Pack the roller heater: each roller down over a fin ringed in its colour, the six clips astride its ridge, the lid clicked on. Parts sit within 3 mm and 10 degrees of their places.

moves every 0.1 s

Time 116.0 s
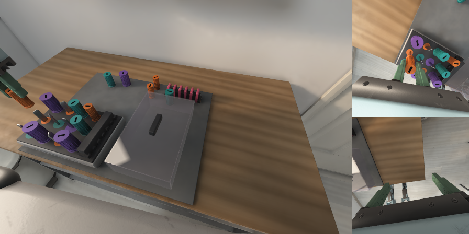C552 R586537282500600500598500479110e622485215 L391571322499600500600501497025e359537255 E511552

hold
hold
L500507499
L499514498
L499517498500500499500
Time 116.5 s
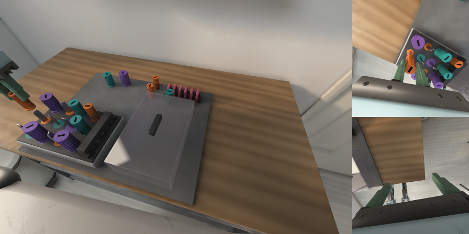C552 R586537282500600500598500479110e622485214 L390574321499600500600501497025e359538255 E511552

L499516499
L500518500
L500522500
L500523500
L500521500
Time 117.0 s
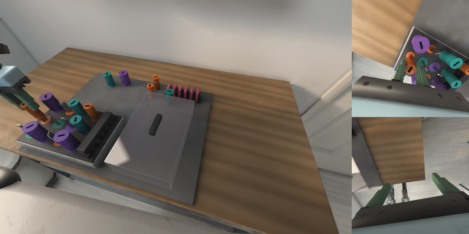C552 R586537282500600500598500479110e622485214 L390585321500600500600500497025e358539253 E511552

L500516500
L500510500
L500504500
hold
hold
L500501500500500500513
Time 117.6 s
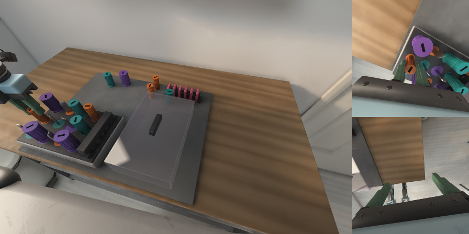C552 R586537282500600500598500479110e622485215 L390589321499600500600501497025e358540252 E511552

hold
hold
hold
L500492500
L500477500
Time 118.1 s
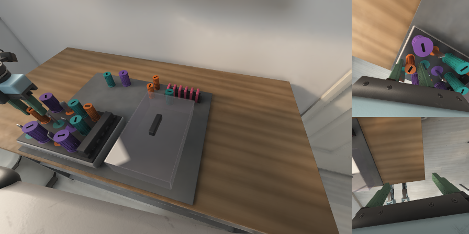C552 R586537282500600500598500479110e622485214 L390588321499600500600501497038e358539252 E511552

L506470509500499500510
L517472525e512490532
Re500498500 L526483540499498500500e520487545
L531496549500497500500
L533505552500497501500
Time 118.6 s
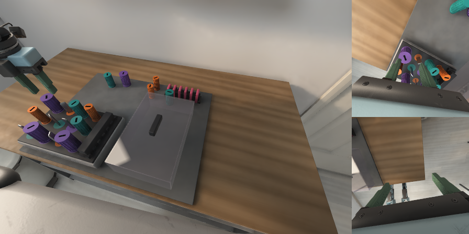C552 R586538282500600500598500479110e622485215 L400578336500600499600500500048e365535269 E511552

L534508552500497500500
L534511553501497500500
L534513553501497500500e544497544
L533514552501498500500
L532513550501498500500
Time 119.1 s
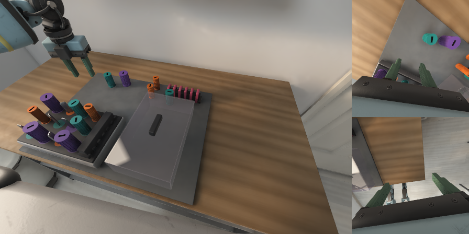C552 R586538282500600500598500479110e622485215 L418584364500600499600500505048e388534294 E511552

L527513543501498500500
L520510533501498501500
L512506521
L505503509
hold
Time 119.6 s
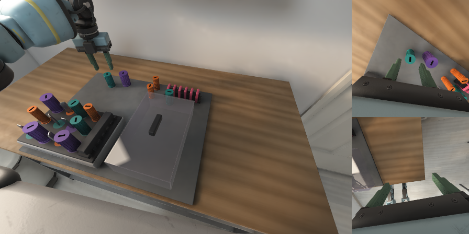C552 R586538282500600500598500479110e622485214 L427588379499600499600501508048e408536305 E511552

hold
hold
hold
L500513501
L500525501
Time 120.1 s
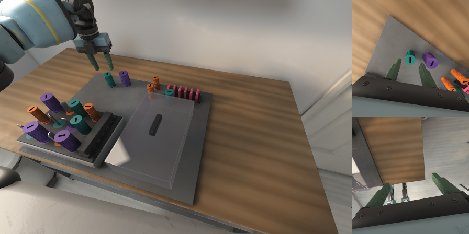C552 R586538282500600500598500479110e622485215 L427588379499600499600501508048e408536305 E511552

L500527500
L500521500
L500514500
L500508500500499499460
L500503501500500499460
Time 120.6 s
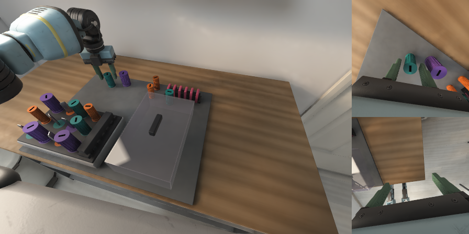C552 R586538282500600500598500479110e622485215 L427600379499600499600501508047e408541305 E511552

L500500500500500500460
L501500500500500500468
L500497500
L500484500
L499469497
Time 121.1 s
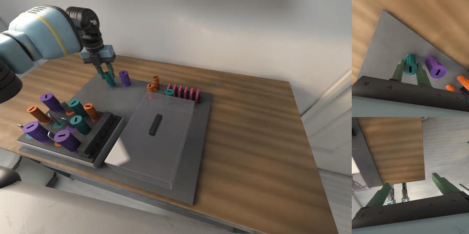C552 R586538282500600500598500479110e622485214 L427597379500600499600500508030e408540305 E511552

L494459486500496500500
L489458472500493500500
L483467459500490500500
L480477451499489500500e449490468
L479482446499488500500e452492463
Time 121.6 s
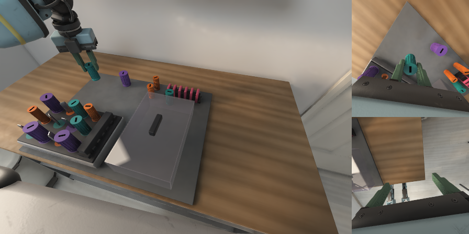C552 R586538282500600500598500479110e622485215 L421579364499600500598501521030e389532294 E511552

L479482443499487500500
L478484441499486499500
L477487441499486499500
L477492441498487500500
L478497443498488500500
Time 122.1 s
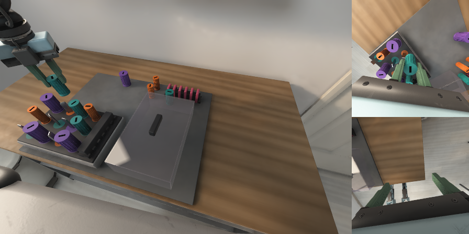C552 R586538282500600500598500479110e622485215 L410572336499600501591500542030e367533271 E511552

L482500453499490500500
L487501466499492500500
L493501481
L497501493499498500500
hold
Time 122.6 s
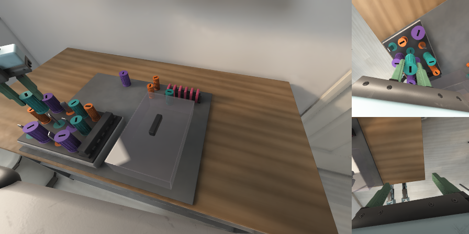C552 R586538282500600500598500479110e622485215 L403571318499600500584501554030e360536258 E511552

L500500500500500500500
hold
L500506501
L500514502500501500500
L500517501
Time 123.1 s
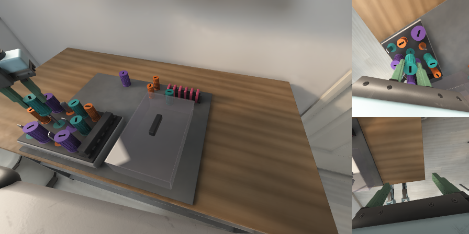C552 R586538282500600500598500479110e622485215 L403575318499600499584501554030e360537258 E511552

L500516500
L500518500
L500521500
L501522500
L500522500
